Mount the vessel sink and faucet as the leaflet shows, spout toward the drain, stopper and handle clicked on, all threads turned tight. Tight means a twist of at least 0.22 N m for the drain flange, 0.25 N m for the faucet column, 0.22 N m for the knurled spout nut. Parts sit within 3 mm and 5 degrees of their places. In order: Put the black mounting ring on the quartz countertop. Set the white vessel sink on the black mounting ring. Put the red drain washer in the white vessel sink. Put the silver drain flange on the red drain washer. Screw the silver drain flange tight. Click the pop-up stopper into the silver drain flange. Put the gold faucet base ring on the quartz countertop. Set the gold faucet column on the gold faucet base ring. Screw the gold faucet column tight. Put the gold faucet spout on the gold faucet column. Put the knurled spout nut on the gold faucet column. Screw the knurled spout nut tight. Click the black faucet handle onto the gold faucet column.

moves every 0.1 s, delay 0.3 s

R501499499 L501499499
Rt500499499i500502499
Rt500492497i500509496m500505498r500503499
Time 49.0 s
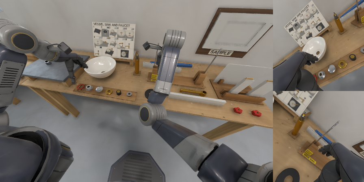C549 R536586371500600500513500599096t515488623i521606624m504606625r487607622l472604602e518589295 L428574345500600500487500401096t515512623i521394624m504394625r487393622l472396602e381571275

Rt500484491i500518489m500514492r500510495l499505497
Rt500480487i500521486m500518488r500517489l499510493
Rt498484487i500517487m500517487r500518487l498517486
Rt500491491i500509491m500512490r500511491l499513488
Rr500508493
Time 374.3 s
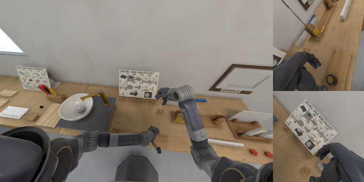C549 R545631343500600501484499599054t515512624i524582625m507581625r490540566l478539559e577627261 L536701301500600500425500433054t515488625i523419625m506418625r490460566l478460559e440629278

hold
hold
hold
L499505499
L499512500e503500501
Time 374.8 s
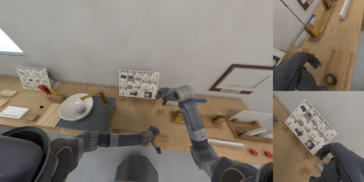C549 R545631343500600501484499599054t515512624i524582625m507581625r490540566l478539559e577627261 L536702302500600500425500434054t515488625i523419625m506418625r490460566l478460559e440629278

L499521500e506501499
L498528501501500499500e509502497
L499529500
L499526500
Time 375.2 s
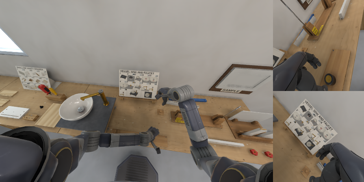C549 R545631343500600501484499599054t515512624i524582625m507581625r490540566l478539559e577627262 L536706302500600500425500434054t515488625i523419625m506418625r490460566l478460559e441629278

L499521499
L499515499
L499509499
L499505499
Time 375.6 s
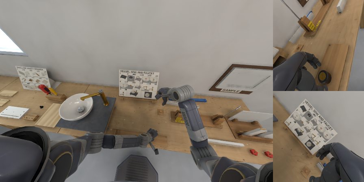C549 R545631343500600501484499599054t515512624i524582625m507581625r490540566l478539559e577627261 L535719302500600500425500434054t515488625i523419625m506418625r490460566l478460559e446630277

hold
hold
hold
hold
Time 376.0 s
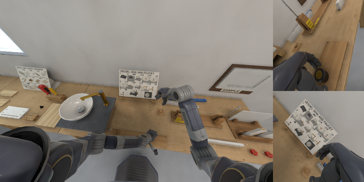C549 R545631343500600501484499599054t515512624i524582625m507581625r490540566l478539559e577627261 L535722302500600500425501434054t515488625i523419625m506418625r490460566l478460559e448630276

hold
L499499500
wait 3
Lt500495500i500505500m500505500
hold
Li500505500m500505500
Lt500496500i500505500m500505500
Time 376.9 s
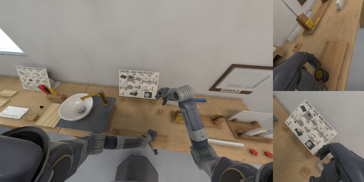C549 R545631343500600501484499599054t515512624i524582625m507581625r490540566l478539559e577627261 L535722302500600501425501434054t515488625i523419625m506418625r490460566l478460559e448630276

Lt500496500i500505500m500504500
Lt500496500i500505500m500504500
Lt500495500i500505500m500504500
Lt500495500i500505500m500504501
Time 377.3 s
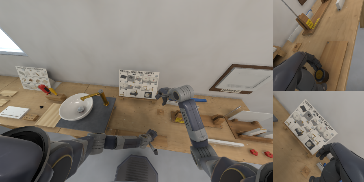C549 R545631343500600501484499599054t515512624i524582625m507581625r490540566l478539559e577627261 L535722302500600501425501434043t515483625i523425625m506424625r490460566l478460559e448630276

Lt500498500i500501500m500504501
Lt500500499m500505500
Lt500492498i500505499m500503498
Lt502477494i499511497m500508496r500499498l500500498
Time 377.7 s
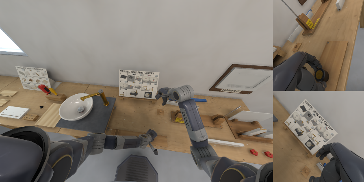C549 R545631343500600501484499599054t515512624i524582625m507581625r490540566l478539559e577627261 L535722302500600501425501434033t515478625i524430626m506430626r490460566l478460559e448630276

Lt502471492i499514497m499511496r500500497
Lm499511496r500500497l501500497
Li498513496r500500497
Li498514496m500512496r500500497l501499498
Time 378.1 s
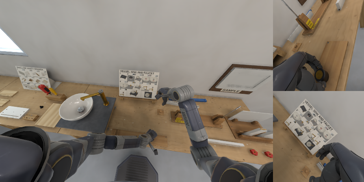C549 R545631343500600501484499599054t515512624i524582625m507581625r490540566l478539559e577627261 L535722302500600501425501434031t515477624i524431625m507432625r490459565l478460558e448630276

Lr500500497l500499498
hold
Lt504473492r500499497l500500498
hold
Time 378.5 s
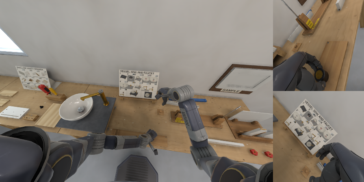C549 R545631343500600501484499599054t515512624i524582625m507581625r490540566l478539559e577627261 L535722302500600501425501434030t514476624i524431625m506432625r490460561l479460555e448630276

Lr500499497l500499498
hold
hold
L499497499r499499499l500499499
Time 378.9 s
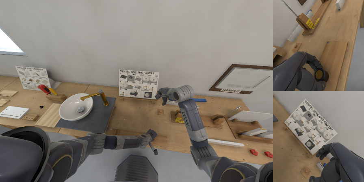C549 R545631343500600501484499599054t515512624i524582625m507581625r490540566l478539559e577627261 L535722302500600501425501434030t515476624i524431626m506432625r490459558l479459553e448630276

L499492499
L499486499
L496479502500499500500t504472491i497515496m499513495r500499499
L492473505500497500500t504471490e482498502
L485468510500495500500i497516495e477496503
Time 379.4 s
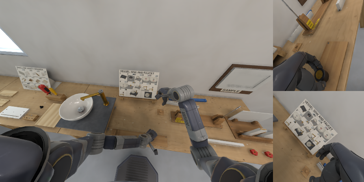C549 R545631343500600501484499599054t515512624i524582625m507581625r490540566l478539559e577627261 L535721302501600501425501434030t515476624i524431626m506432625r490458556l478458551e447630276

L477465515500494500500t504468488i498518494m500515494
L471464519500492500500t504465487i498520494m500516494
L467464522500491500500
L465464523499491501500
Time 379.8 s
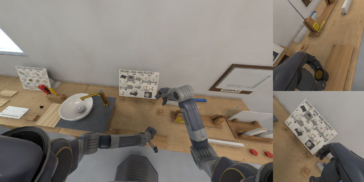C549 R545631343500600501484499599054t515512624i524582625m507581625r490540566l478539559e577627261 L532710305501600501428501431030t515476624i523431626m506432625r490457556l478458551e439629276

L465464522499491501500e471484511
L466464522500490500500e473484509
L467464523500490500500
L467464523500491501500
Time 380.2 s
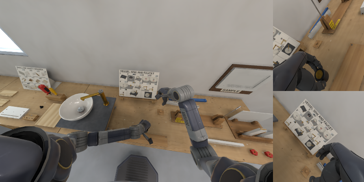C549 R545631343500600501484499599054t515512624i524582625m507581625r490540566l478539559e577627261 L520696313501600501436501423029t515476624i524431626m506432625r490457556l478458551e426625277

L466464523500491501500
L467464522500490500500
L467463523500490500500
L467463523500491501500
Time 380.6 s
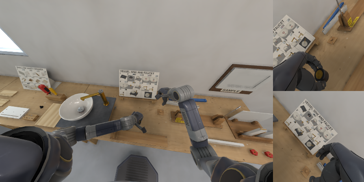C549 R545631343500600501484499599054t515512624i524582625m507581625r490540566l478539559e577627261 L503678325501600500449501414029t515476624i524431626m506432625r490457556l478458551e414618279

L467464522500491500500e483482505
L467464522500490500500
L467464522500490500500
L467464522500491500500
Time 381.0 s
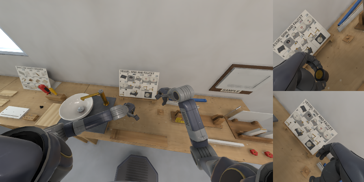C549 R545631343500600501484499599054t515512624i524582625m507581625r490540566l478539559e577627261 L489662335500600500462500407029t515476624i524431626m506432625r490457556l478458551e405612279

L467464522500491501500
L467466523500490501500e488481507
L466471524500490500500e489481506
L463478525500490500500e490484502
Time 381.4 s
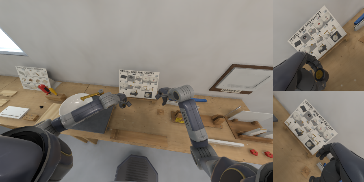C549 R545631343500600501484499599054t515512624i524582625m507581625r490540566l478539559e577627261 L474646345501600500477500403029t515476624i524431626m506432625r490457556l478458551e399604280

L460486527500490500500e492488500
L458492528500491500500e494491499
L457497529500491500500e496493500
L456499530501490501500e497493502
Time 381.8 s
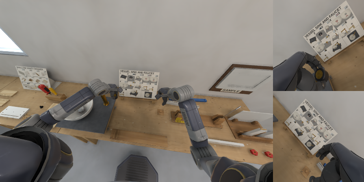C549 R545631343500600501484499599054t515512624i524582625m507581625r490540566l478539559e577627261 L460634355500600500489500401029t515476624i524431626m506432625r490457556l478458551e394597282

L456499530501490501500e498493504
L459499528500491500500e500493507
L464499524500492500500e501493508
L473499518501494501500e501494507
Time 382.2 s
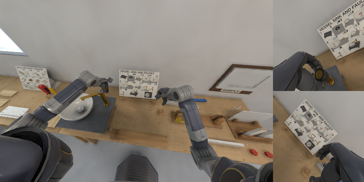C549 R545631343500600501484499599054t515512624i524582625m507581625r490540566l478539559e578627261 L439632370500600500506500400029t515476624i524431626m506432625r490457556l478458551e392593282

L482499512501496501500
L491499505
L497498501501499500500
hold
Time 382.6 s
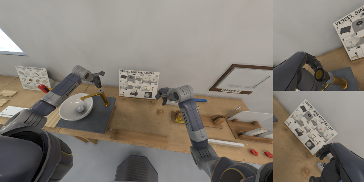C549 R545631343500600501484499599054t515512624i524582625m507581625r490540566l478539559e578627261 L423632381500600500518500402029t515476624i524431626m506432625r490457556l478458551e392590285

hold
hold
hold
hold
